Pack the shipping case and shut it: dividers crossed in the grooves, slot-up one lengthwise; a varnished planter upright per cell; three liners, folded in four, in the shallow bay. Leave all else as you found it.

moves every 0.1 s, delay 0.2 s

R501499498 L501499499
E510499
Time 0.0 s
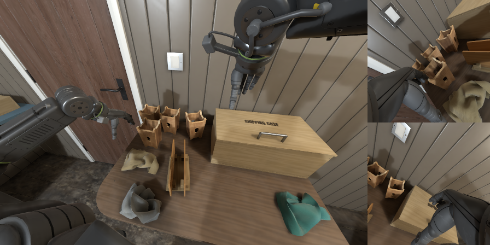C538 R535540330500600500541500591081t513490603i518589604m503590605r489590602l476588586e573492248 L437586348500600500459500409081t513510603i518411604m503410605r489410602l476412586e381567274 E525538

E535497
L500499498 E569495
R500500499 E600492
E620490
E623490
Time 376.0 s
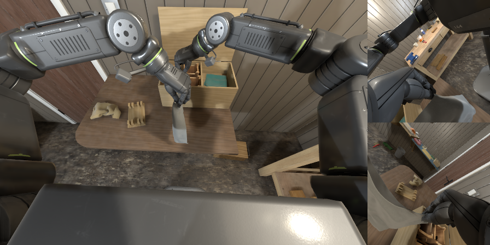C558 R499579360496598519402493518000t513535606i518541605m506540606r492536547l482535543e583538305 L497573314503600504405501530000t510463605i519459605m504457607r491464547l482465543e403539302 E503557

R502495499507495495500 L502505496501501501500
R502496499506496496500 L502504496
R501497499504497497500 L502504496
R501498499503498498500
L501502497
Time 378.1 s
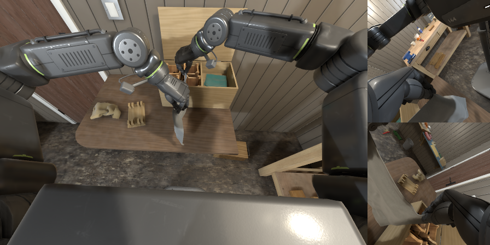C558 R501580362504595531401500515000t513535606i518541605m506540606r492536547l482535543e583535304 L495581315502600507405500531000t510463605i519459605m504457607r491464547l482465543e402542301 E503557

R505518506500509500500 L489519508502500499500
R506518505501510500500 L492520506503501500500
R507519504501509500500 L496520504504501500500e497506498
R510518502501508500500 L504519500504501501500
R513517500500506501500 L510517497505500501500
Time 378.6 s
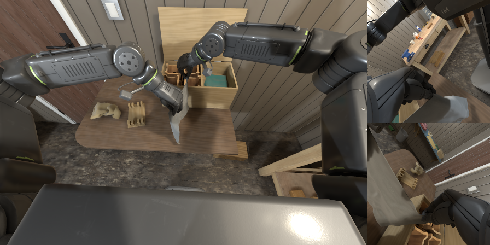C558 R503588365508595530404500527000t513535606i518541605m506540606r492536547l482535543e583536305 L491589318503599510405499532000t510463605i519459605m504457607r491464547l482465543e399547299 E503557

R517515497501504502500 L516515494505500502500
R520514495501502503500 L519514492505500502500
R522513493501500503500 L522513491505501502500
R523513492501500503500e521509490 L522513491505500502500
R523513491501500503500e521508489 L521513491505500501500
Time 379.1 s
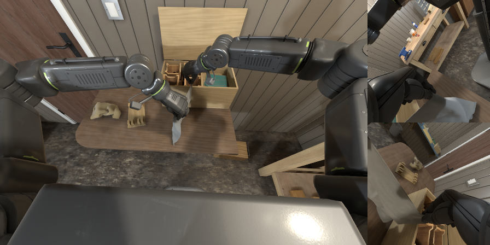C558 R511595364507595531405496532000t513535606i518541605m506540606r492536547l482535543e589539303 L497597316500598517406494532000t510463605i519459605m504457607r491464547l482465543e403547303 E503557

R522513491501500503500e521508488 L521513491504500501500
R522514491501500503500e520509488 L520513491504500501500
R522514492501500503500 L520513492503500502500
R521515492501500503500 L520514492
R521515492 L519514492501500502500
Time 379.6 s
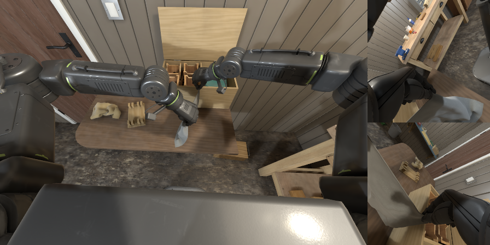C558 R520601361502595532406492532000t513535606i518541605m506540606r492536547l482535543e598543298 L506602313498597523406490532000t510463605i519459605m504457607r491464547l482465543e411548308 E503557

R520515492501500502500 L519515492
R520516492 L518515492501500501500
R520516492500500502500 L518516492501500501500
R519516492 L518515492501500502500e523504509
R520517492500500502500 L519515492
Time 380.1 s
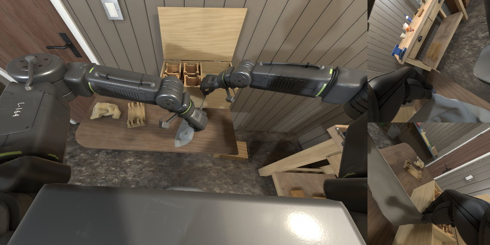C558 R527607358500594533406489531000t513535606i518541605m506540606r492536547l482535543e605547292 L513608311496597523406488532000t510463605i519459605m504457607r491464547l482465543e420551313 E503557

R519516492501500502500 L519515492501500502500
R520516492e511507489 L518516493
R519516492501500501500 L518516493501500501500
R519516492501500501500 L517515492501500501500
R518517492501500502500 L517515492501500501500
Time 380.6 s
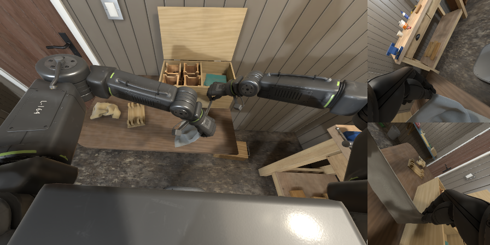C558 R536614356498594534406486531000t513535606i518541605m506540606r492536547l482535543e610551287 L521615308493597524406485532000t510463605i519459605m504457607r491464547l482465543e430553316 E503557

R518516492 L516514493501501501500
R517515493500500502500 L516513494501500501500
R515513494 L513511494501500501500
R512511495500500501500i499490496 L511510494
R509508496 L508507495
